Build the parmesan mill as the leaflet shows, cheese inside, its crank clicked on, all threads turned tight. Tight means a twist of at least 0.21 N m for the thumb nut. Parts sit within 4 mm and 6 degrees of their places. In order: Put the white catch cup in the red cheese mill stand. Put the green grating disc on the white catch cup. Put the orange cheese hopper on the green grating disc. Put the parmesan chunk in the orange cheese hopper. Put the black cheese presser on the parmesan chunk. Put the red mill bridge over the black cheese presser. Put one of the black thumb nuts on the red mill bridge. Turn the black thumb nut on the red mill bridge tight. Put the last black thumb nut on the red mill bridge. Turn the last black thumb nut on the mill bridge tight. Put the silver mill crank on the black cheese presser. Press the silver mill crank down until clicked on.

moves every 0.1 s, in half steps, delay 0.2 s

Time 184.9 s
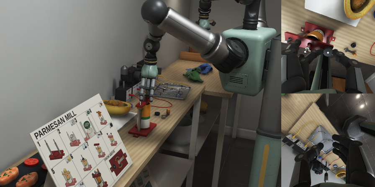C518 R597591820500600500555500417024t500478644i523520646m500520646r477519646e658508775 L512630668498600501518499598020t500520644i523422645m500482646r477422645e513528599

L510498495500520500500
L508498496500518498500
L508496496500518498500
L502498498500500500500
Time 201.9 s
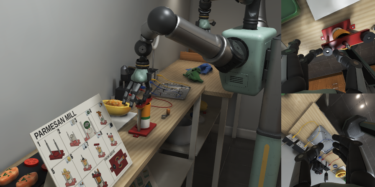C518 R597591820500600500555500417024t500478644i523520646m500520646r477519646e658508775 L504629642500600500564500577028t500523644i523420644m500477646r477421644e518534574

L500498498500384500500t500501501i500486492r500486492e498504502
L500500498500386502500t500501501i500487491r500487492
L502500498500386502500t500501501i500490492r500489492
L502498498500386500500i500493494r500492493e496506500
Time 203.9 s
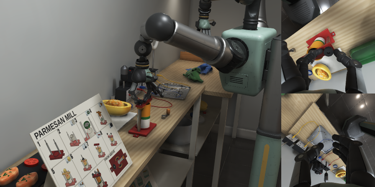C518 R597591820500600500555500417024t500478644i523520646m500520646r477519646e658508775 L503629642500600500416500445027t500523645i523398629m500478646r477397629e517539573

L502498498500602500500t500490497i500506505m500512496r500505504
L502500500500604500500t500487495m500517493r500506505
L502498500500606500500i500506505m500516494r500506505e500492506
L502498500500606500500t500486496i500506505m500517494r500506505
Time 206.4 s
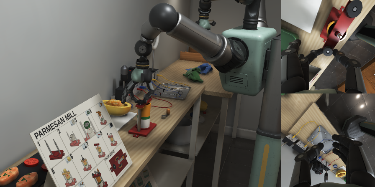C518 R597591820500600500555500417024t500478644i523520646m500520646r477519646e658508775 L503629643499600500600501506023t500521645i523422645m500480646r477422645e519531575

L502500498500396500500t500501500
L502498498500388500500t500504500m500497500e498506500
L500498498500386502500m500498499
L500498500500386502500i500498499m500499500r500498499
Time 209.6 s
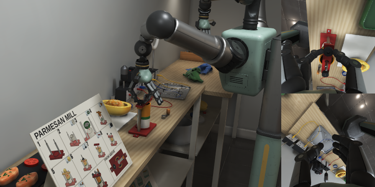C518 R596591820500600500555500417024t500478644i523520646m500520646r477519646e658508775 L503629642500600500409500542022t500521645i523406636m500482646r477409639e517537573

L504498498500604500500i500507504e502490504
L504498498500604500500
L504498500500606500500i500506503
L504498498500606498500i500506503e500490506
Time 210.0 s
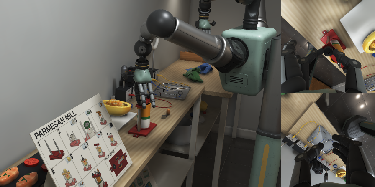C518 R597591820500600500555500417024t500478644i523520646m500520646r477519646e658508775 L503630642500600500467500594022t500521645i523414641m500482646r477414642e518535574

L506498498500604498500
L506498498500604500500
L504498498500606500500e502490506
L504498496500606500500
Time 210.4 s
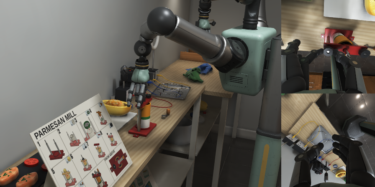C518 R597591820500600500555500417024t500478644i523520646m500520646r477519646e658508775 L503630642500600500544500590022t500521645i523421644m500481646r477417643e518534574

L504498496500604500500
L504498496500596500500e504486508
L504498496500560500500
hold
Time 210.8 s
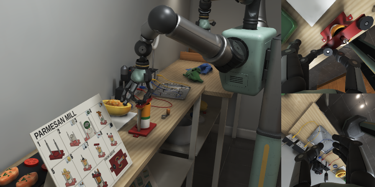C518 R597591820500600500555500417024t500478644i523520646m500520646r477519646e658508775 L503630643499600500595500530022t500520645i523422645m500481646r477417643e519533574

L504498496500504500500
hold
hold
L504498496500496498500t500491497m500515495r500496497
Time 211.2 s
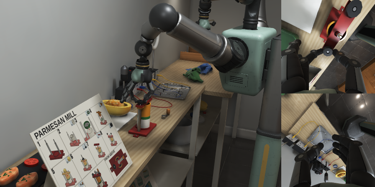C518 R597591820500600500555500417024t500478644i523520646m500520646r477519646e658508775 L503630643499600500600501503022t500520645i523422645m500480646r477417643e519531575

L504498496500490498500t500497499m500505499r500498499e494510502
L504498496498470500500t500501500m500499500r500499500e490520499
L502498496500446500500
L502498496500416500500t500501500
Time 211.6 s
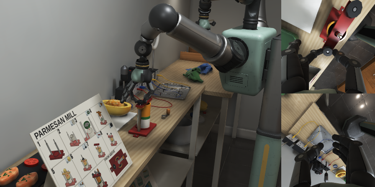C518 R597591820500600500555500417024t500478644i523520646m500520646r477519646e658508775 L503629643500600500600500506023t500520645i523422645m500480646r477417644e519532574

L502498498500394502500t500501500m500500499e496502504
L502500500500388502500t500505500i500496498m500498500r500497498
L500500500500386500500t500505500m500497500
L500500498500386500500i500493497r500495497e496506504
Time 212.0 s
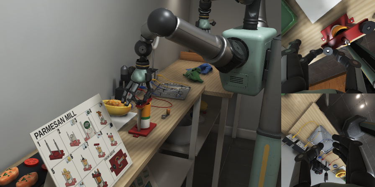C518 R597591820500600500555500417024t500478644i523520646m500520646r477519646e658508775 L504629642500600500580500560026t500522645i523422645m500478646r477416643e518535574

L500498498500384500500t500502500i500487493m500499500r500490493
L502498498500386502500i500484490r500490493
L502498498500384502500i500487491r500491493e498502504
L502498500500384500500i500490492e500492506
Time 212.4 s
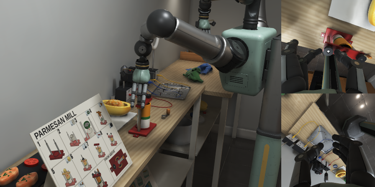C518 R597591820500600500555500417024t500478644i523520646m500520646r477519646e658508775 L503629642500600500505500600033t500526645i523414641m500476646r477410639e517536573

L502498500500386500500r500493494
L502500498500386500500i500496497r500496496e498502502
L502500498500386500500i500498498r500496496
L502498498500386502500r500496496
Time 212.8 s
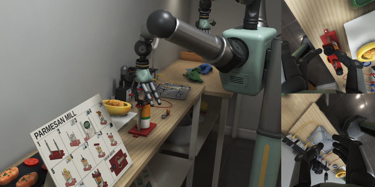C518 R597591820500600500555500417024t500478644i523520646m500520646r477519646e658508775 L503629642500600500426500568033t500526645i523400631m500476646r477402633e517537573

L502498498500386502500r500496496e496508504
L502498498500386500500
L502498498500394500500e498504502
L502500498500434500500
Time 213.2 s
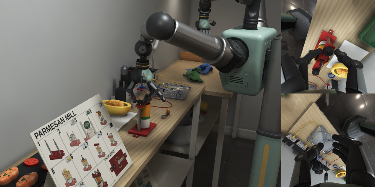C518 R597591820500600500555500417024t500478644i523520646m500520646r477519646e658508775 L504629642500600500401500487033t500526645i523398629m500476646r477402633e517538573

L502500500500476500500
Lr500496496
hold
L502498498t500498500m500501500r500495496
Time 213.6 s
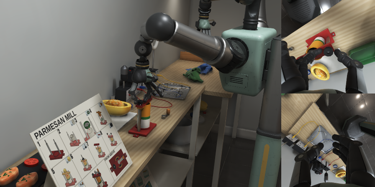C518 R597591820500600500555500417024t500478644i523520646m500520646r477519646e658509775 L504629642500600500420500439033t500526645i523398629m500476646r477402633e517539573

L502498498500504500500t500495500m500504500
L502498498500508500500
L500498498500518500500t500495500m500504500
L500500498500532500500t500499500m500502500
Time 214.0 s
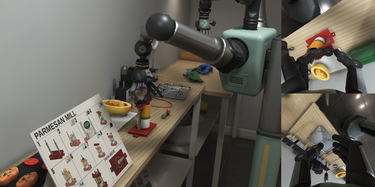C518 R597591820500600500555500417024t500478644i523520646m500520646r477519646e658508775 L504629642500600500419500441028t500524645i523398629m500478646r477399631e517539573

L502500500502562500500t500495498i500503503m500507497r500501500e500494504
L502498500502590500500t500492497i500506505m500512496r500505504
L502498498500602500500t500491497i500506505m500512496r500507506
L502498498500604500500t500491497i500506505m500513496r500506505e500492508
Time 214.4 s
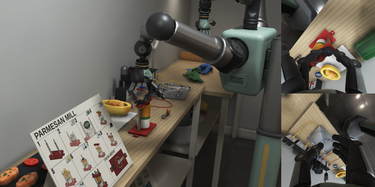C518 R597591820500600500555500417024t500478644i523520646m500520646r477519646e658508775 L503630642500600500403500474023t500522645i523399630m500481646r477400632e517538573

L502498500500604500500t500489496i500506505m500514495r500504503
L502498500500606500500i500507505m500515495r500504503
L502498500500606500500t500487496i500507504m500517494e500492508
L504498500500604500500i500507504
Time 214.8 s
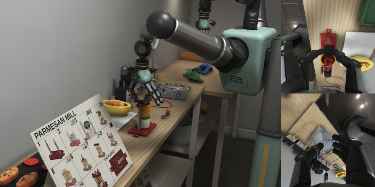C518 R597591820500600500555500417024t500478644i523520646m500520646r477519646e658508775 L503630642500600500414500551022t500521644i523406636m500482646r477408638e517537573

L504498498500604500500i500507504e502490504
L504498498500604500500i500507504r500501501
L504498498500606500500i500507504
L504498498500606498500e502492506
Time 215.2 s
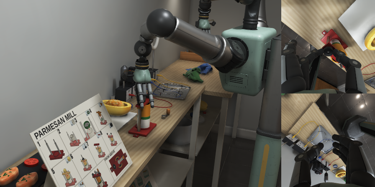C518 R596591820500600500555500417024t500478644i523520646m500520646r477519646e658508775 L503630642500600500476500597021t500521645i523415642m500482646r477410640e518535574

L504498498500606498500
L504498498500604500500
L504498498500604500500e502490504
L504498496500604498500
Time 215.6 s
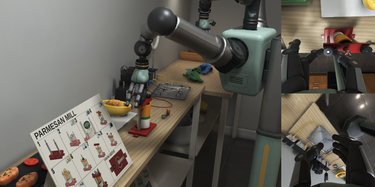C518 R597591820500600500555500417024t500478644i523520646m500520646r477519646e658509775 L503630642500600500553500585021t500521645i523420645m500482646r477411640e518534574

L504498496500604498500
L504498496500598500500e504484508
L504498496500562500500
L504498496500522500500
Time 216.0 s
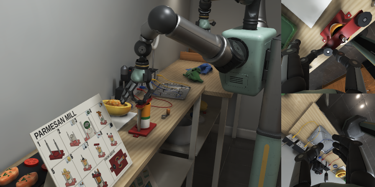C518 R597591820500600500555500417024t500478644i523520646m500520646r477519646e658508775 L503630643500600500598500522021t500520645i523421645m500481646r477411640e519533575

Le502494504
hold
Lt500490496m500516494
Lt500492498m500512496
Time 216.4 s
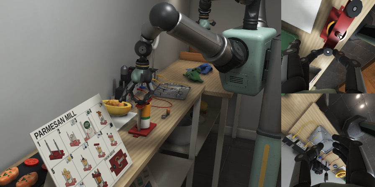C518 R597591820500600500555500417024t500478644i523520646m500520646r477519646e658508775 L503630643499600500600501503021t500520645i523421645m500481646r477411640e520530575

L504498496500496500500t500497499m500504499
L504498496500490500500t500501500m500499500e492514498
L502500496500470500500e488524495
L502500496500446500500t500501500
L502498498500418500500t500501500m500500499
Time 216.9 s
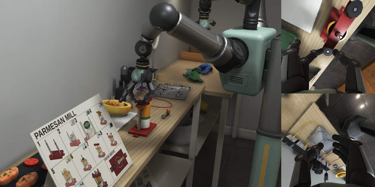C518 R597591820500600500555500417024t500478644i523520646m500520646r477519646e658508775 L503629643499600500600501507024t500521645i523421645m500479647r477411640e519531575

L502498498500396500500t500503500m500498500
L500500498500388500500t500504500m500497500e496508502
L500500500500386500500i500497499r500498499
L502498500500386502500i500487493r500493495e496506502
